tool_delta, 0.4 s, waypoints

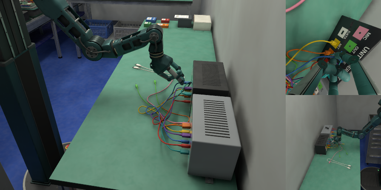R 159 539 910, 71 70 -13, 68 -72 -12, 18, tips 0 30 106, 11 6 153, -8 5 153. Base. Camera 1488, -1 56 83, 100 1 0

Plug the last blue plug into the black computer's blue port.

R501503505500500500486t500500500i493496496m506497494 B500500500
